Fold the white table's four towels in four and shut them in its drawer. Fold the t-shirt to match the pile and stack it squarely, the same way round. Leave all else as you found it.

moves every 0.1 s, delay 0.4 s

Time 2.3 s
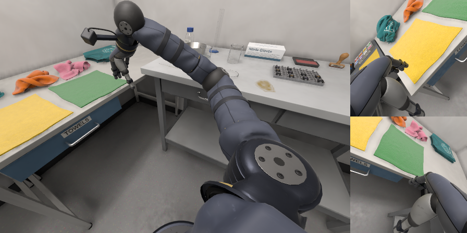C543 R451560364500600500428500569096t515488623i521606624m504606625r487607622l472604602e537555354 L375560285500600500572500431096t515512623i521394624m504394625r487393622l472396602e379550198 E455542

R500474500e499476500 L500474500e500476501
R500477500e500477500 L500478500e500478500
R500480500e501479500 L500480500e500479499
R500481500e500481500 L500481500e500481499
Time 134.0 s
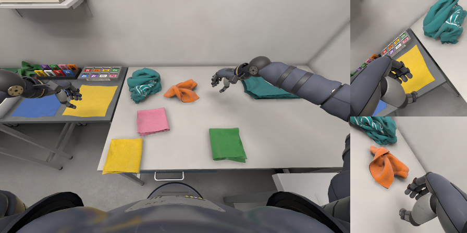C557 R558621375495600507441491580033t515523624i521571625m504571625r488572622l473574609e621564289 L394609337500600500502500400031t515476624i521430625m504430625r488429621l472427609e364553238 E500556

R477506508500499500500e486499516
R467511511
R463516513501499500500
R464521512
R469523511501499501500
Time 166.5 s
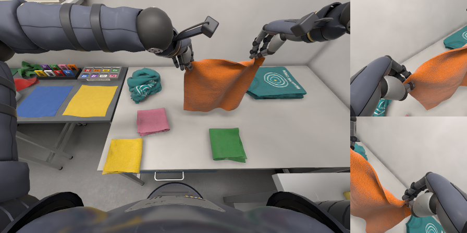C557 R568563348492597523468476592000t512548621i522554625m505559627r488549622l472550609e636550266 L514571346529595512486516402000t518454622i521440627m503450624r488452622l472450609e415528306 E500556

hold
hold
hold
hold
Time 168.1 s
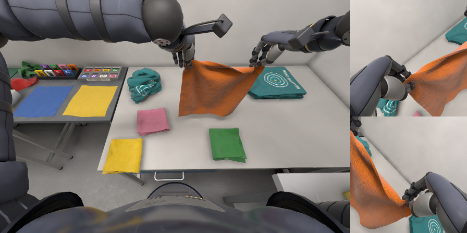C557 R569567345493598519468480592000t512548621i522554625m505559627r488549622l472550609e638551263 L513568344517598514482517403000t518454622i521440627m503450624r488452622l472450609e419522306 E500556

hold
hold
hold
hold
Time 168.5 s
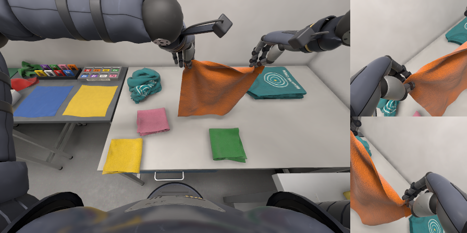C557 R569567345493598519468480592000t512548621i522554625m505559627r488549622l472550609e638551263 L513568344517598514482517403000t518454622i521440627m503450624r488452622l472450609e419522306 E500556

hold
hold
hold
hold
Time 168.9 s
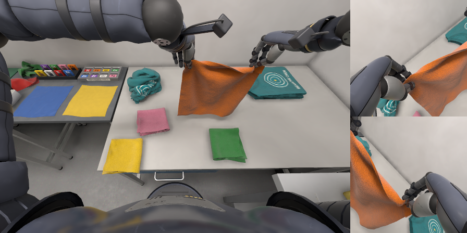C557 R569567345493598519468480592000t512548621i522554625m505559627r488549622l472550609e638551263 L513568344517598514482517403000t518454622i521440627m503450624r488452622l472450609e419522306 E500556

hold
hold
hold
hold
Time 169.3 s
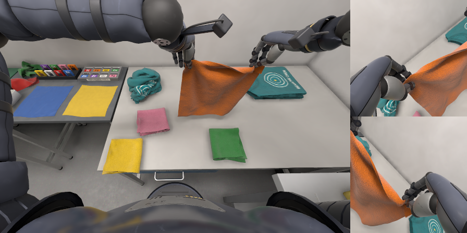C557 R569567345493598519468480592000t512548621i522554625m505559627r488549622l472550609e638551263 L513568344517598514482517403000t518454622i521440627m503450624r488452622l472450609e419522306 E500556

hold
hold
hold
hold
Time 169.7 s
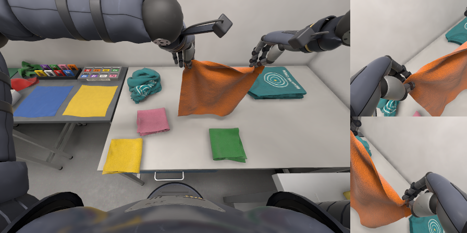C557 R569567345493598519468480592000t512548621i522554625m505559627r488549622l472550609e638551263 L513568344517598514482517403000t518454622i521440627m503450624r488452622l472450609e419522306 E500556

hold
hold
hold
hold
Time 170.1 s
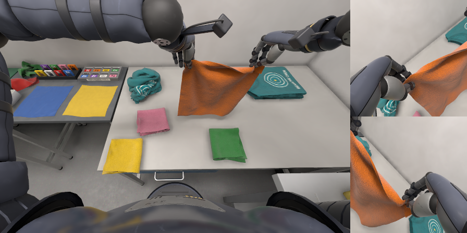C557 R569567345493598519468480592000t512548621i522554625m505559627r488549622l472550609e638551263 L513568344517598514482517403000t518454622i521440627m503450624r488452622l472450609e419522306 E500556

hold
hold
hold
hold
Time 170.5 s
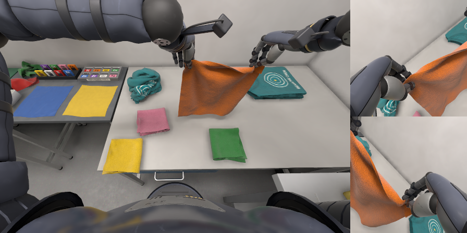C557 R569567345493598519468480592000t512548621i522554625m505559627r488549622l472550609e638551263 L513568344517598514482517403000t518454622i521440627m503450624r488452622l472450609e419522306 E500556

hold
hold
hold
R501500500500503500500
R502500500500506500500 L499500500501500501500
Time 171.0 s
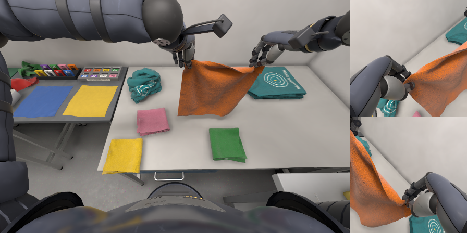C557 R569567345493598519468480592000t512548621i522554625m505559627r488549622l472550609e638551263 L513568344517598514482517403000t518454622i521440627m503450624r488452622l472450609e419522306 E500556

R502500500500509500500 L498501500
R502501500500512500500e499497503 L498501499500500501500
R502501499500513500500 L497501499500500501500
R503501499500513500500 L497501500500500502500
R503501500500513500500
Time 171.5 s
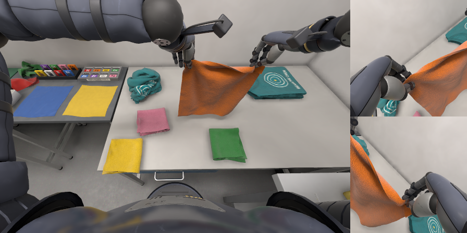C557 R570567345494598520472480594000t512548621i522554625m505559627r488549622l472550609e638551263 L513568344517598514482517403000t518454622i521440627m503450624r488452622l472450609e419522306 E500556

R503501500500513499500 L498500500500500501500
R503501500500513499500 L497501500501500501500
R503501500500512500500 L497501500501499501500
R503500500500509500500 L497501500500499501500
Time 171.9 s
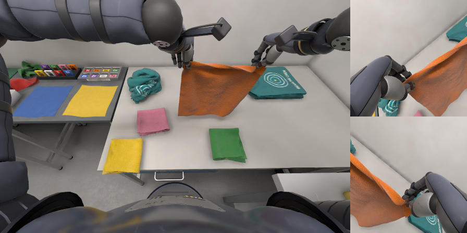C557 R571568345498598520492479598000t511548621i522554625m506559627r488549622l472550609e637550266 L512568344514598514481517403000t519454622i521440627m503450623r488452622l472450609e419522306 E500556

R503500500500507499500
L498500500500500501500
hold
hold
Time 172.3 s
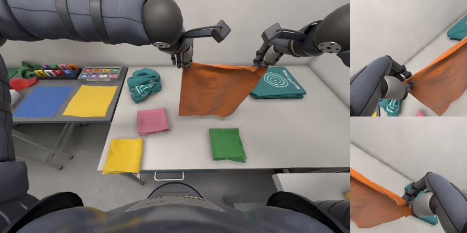C557 R572568345501598521509479597000t512548621i522554625m506559627r488549622l472550609e635550269 L511569344513598515481518403000t519454622i521440627m503450623r488452622l472450609e419522305 E500556

hold
hold
hold
hold
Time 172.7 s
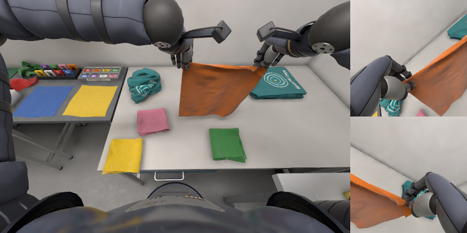C557 R572568345503598521514479597000t512548621i522554625m506559627r488549622l472550609e634550271 L511569344512598515481517403000t519454622i522440627m503450623r488452622l472450609e419521305 E500556

hold
hold
hold
hold
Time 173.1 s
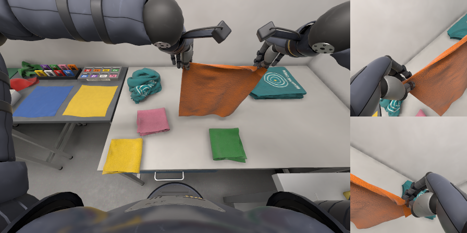C557 R572568345503598521514479597000t512548621i522554625m506559627r488549622l472550609e634550271 L511569344512598515481517403000t519454622i522440627m503450623r488452622l472450609e419521306 E500556

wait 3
R501501507 L498500507500499501500
R501501516 L499500516501499502500e504498501
R500502525500499500500 L500501525502499502500e506499502
R500502530500498500500 L500502531502499503500
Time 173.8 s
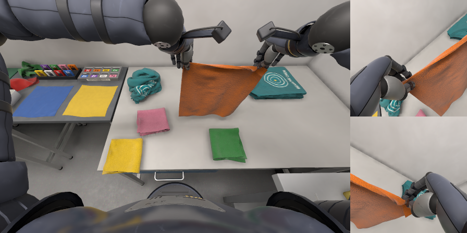C557 R572568345503598521514479597000t512548621i522554625m506559627r488549622l472550609e634550271 L511569344512598515481517403000t519454622i522440627m503450623r488452622l472450609e419521306 E500556

R500503532 L500503532502499504500
R500503533500498499500 L500503532503499503500
R500503532e490499515 L499503532503499502500
R500503532501499500500 L499504532e509505504
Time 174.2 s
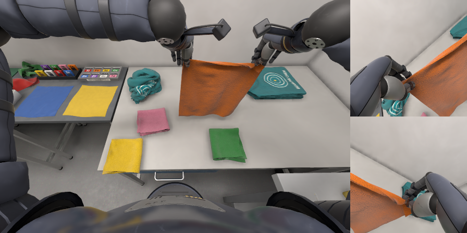C557 R572569352503598521514479597000t512548621i522554625m506559627r488549622l472550609e632551275 L511569350510598517481518403000t519454622i522440627m503450623r488452622l472450609e421521306 E500556

R500504532502500500500 L499505532502500501500
R500506531502500500500 L499506532503500500500
R500509531502500500500 L499508531
R500509530502499499500 L498508530
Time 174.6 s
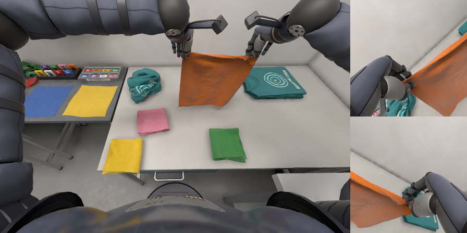C557 R571570365503598520512480597000t512548621i522554625m506559627r488549622l472550609e628551283 L511570364505598520482520404000t519454622i521440627m503450623r488452622l472450609e426524308 E500556

R500507524502499499500 L499507524502500500500
R501505516 L499505517
R501502508 L499502508
R501500502501500500500
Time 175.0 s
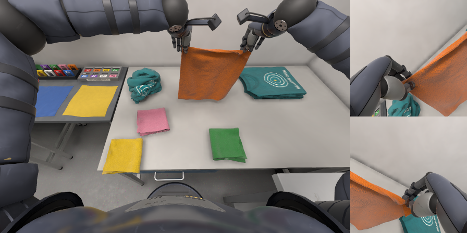C557 R571573379502598522512478597000t512548621i522554625m506559627r488549622l472550609e623552289 L511573378504597522481522404000t519454622i521440627m503450623r488452622l472450609e429527311 E500556

hold
hold
hold
hold
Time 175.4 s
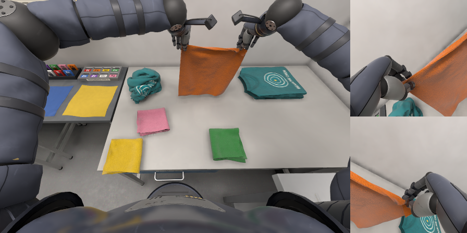C557 R570575387503597523511477597000t512548621i522554625m506559627r488549622l472550609e619553293 L511575385504597523481523405000t519454622i521440627m503450623r488452622l472450609e432531312 E500556

hold
hold
R501505498 L499505498e500499500
R501511496 L499511496e498501500
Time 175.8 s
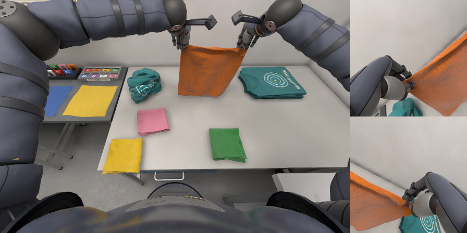C557 R571575387503597524511476596000t512548621i522554625m506559627r488549622l472550609e619553293 L511575385504597523481524405000t519454622i521440627m503450623r488452622l472450609e432531312 E500556

R501517493 L499516494e497505501
R501520491 L500519492e496507501
R501520489499500500500 L499519490
R501518488 L499519488499500500500
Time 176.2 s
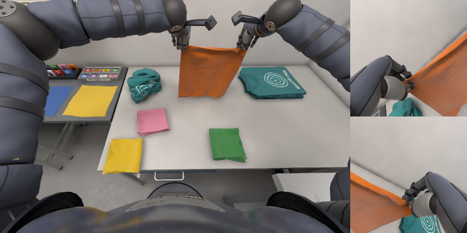C557 R571576387503597524511476596000t512548621i522554625m506559627r488549622l472550609e620553293 L511576385504597523481524405000t519454622i521440627m503450623r488452622l472450609e432530312 E500556

R500517486499500500500 L499518486498500500500
R500516484498500500500 L499516484498500500500
R501515483498500500500 L499515482498500500500
R501515482498500500500 L500515482498499501500
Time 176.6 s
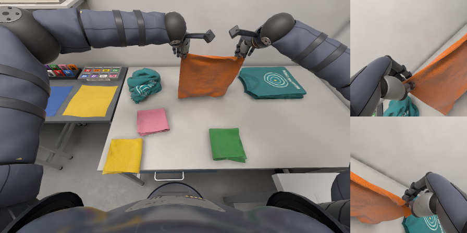C557 R571584383503597524511476597000t512548621i522554625m506559627r488549622l472550609e622556290 L511584382505597524481524405000t519454622i521440627m503450623r488452622l472450609e430533313 E500556

R501515480498500500500 L500514481498499501500e499501500
R501514480498500501500 L500514481498500500500e499501500
R501515481497500501500 L499513481498500500500
R500515481 L499514481498500501500
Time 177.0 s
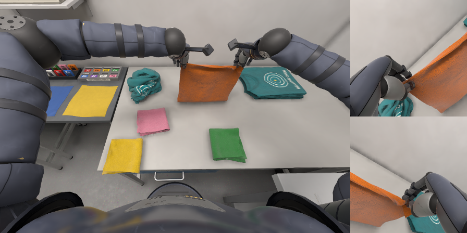C557 R571591376503598522511478597000t512548621i522554625m506559627r488549622l472550609e625559286 L511591375505598521481522404000t519454622i521440627m503450623r488452622l472450609e428536313 E500556

R501515481498500500500 L499515482498500501500
R501515482498500500500 L500515483498500500500
R501516483498500500500 L500515483498500500500
R501516483498500500500 L500515483498500501500
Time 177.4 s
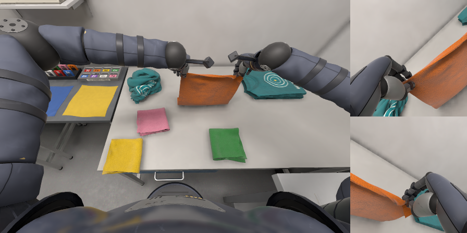C557 R571597368502598519511481598000t512548621i522554625m506559627r488549622l472550609e628561281 L511597367504598518482519403000t519454622i521440627m503450623r488452622l472450609e427537313 E500556

R501515482498500500500e505499490 L500515483498500501500e502505501
R501515482498500500500 L500515482498500500500e502505501
R501515482498500500500 L500515482498500500500e502506501
R500516482497500500500 L499515483498500501500e501506501
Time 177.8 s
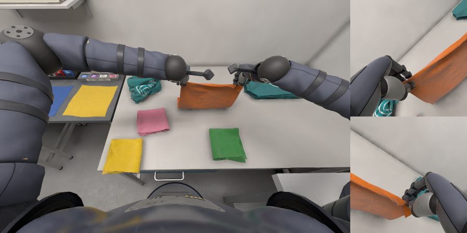C557 R571604360502599516511484598000t512548621i522554625m506559627r488549622l472550609e631562277 L511604359504599516482516403000t519454622i521440627m503450623r488452622l472450609e427540313 E500556

R500516483 L499516483498500501500e501507501
R501515483498500500500 L500515484498500500500e501508501
R501512486 L500511487e501507501
R501508490499500500500 L500507491499500500500e501504501
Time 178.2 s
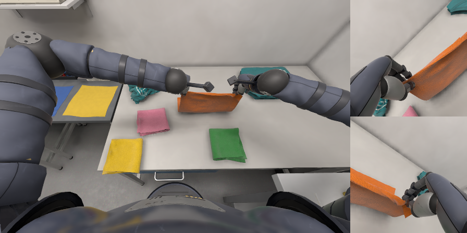C557 R571610353502599514511486598000t512548621i522554625m506559627r488549622l472550609e633563273 L511610351503599513482514403000t519454622i521440627m503450623r488452622l472450609e428543314 E500556

R501504495499500500500 L500504495
hold
R500501500 L499501500
hold
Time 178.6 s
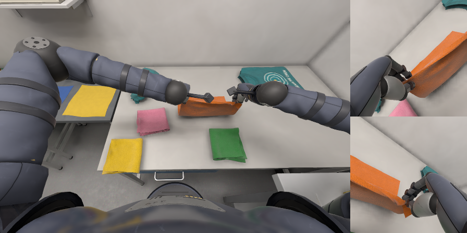C557 R572617345501599511511489599000t512548621i522554625m506559627r488549622l472550609e634563269 L512617344502599511482511402000t519454622i521440627m503450623r488452622l472450609e428547314 E500556

hold
R500503504499499500500 L499503504
R500508509499498500500 L499507510499499501500
R500512515499498500500 L500512515498497501500
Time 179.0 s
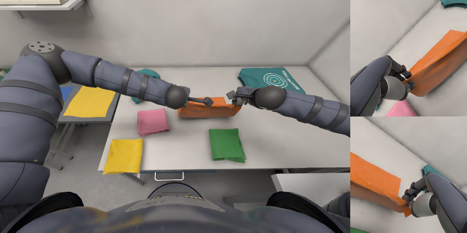C557 R572619345501599510511489599000t512548621i522554625m506559627r488549622l472550609e635564268 L512619343503599510482511402000t519454622i521440627m503450623r488452622l472450609e429548314 E500556

R500514520498497500500 L500514518498496500500
R500514523498497500500 L499513520498496500500
R499512523498498500500 L499512521498497500500
R499512522498498500500 L499511521499497500500e506504501
